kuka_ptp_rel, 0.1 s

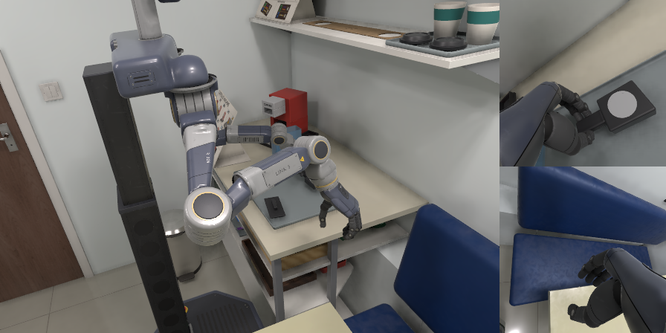R joints 97 62 -97 112 43 -81 50, 365 -404 216, -22 11 -97, 79 -56 -25, 44, tips 15 17 124, 21 76 126, 4 77 125, -12 77 122, -27 79 109. L joints 14 20 -37 68 -10 -54 38, 561 138 50, 0 0 -100, -99 -17 0, 18, tips 14 -29 124, 24 -62 126, 6 -62 125, -10 -42 56, -22 -41 51. Torso joints 731. Base. Camera -51 -1045 827, 26 84 -48, 94 -34 -9

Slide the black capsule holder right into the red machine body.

R: GRIP(44.6)
L: PTP_REL {A1 -0.45, A2 0.02, A3 0.07, A4 0.47, A5 -0.63, A6 -1.00, A7 1.21}
L: GRIP(3.1)
L: SET_ring({ring_x -0.9, ring_y -1.7, ring_z -0.5})
